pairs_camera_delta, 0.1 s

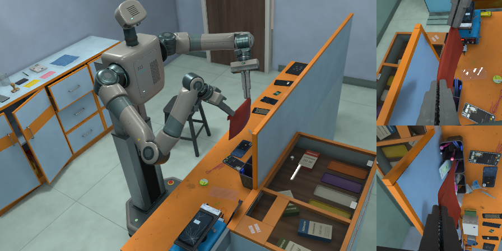R 191 -57 1543, 66 44 61, -54 -28 79, 3. L 280 -141 1641, 7 100 -5, -93 8 36, 3. Camera 2140, -12 -80 -58

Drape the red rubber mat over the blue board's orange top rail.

R: position x=+46 y=-18 z=-18 rotation rx=-0.7 ry=+0.8 rz=-0.7 grip=-3 | L: position x=+46 y=-18 z=-17 rotation rx=+0.0 ry=+0.7 rz=-0.9 grip=-3
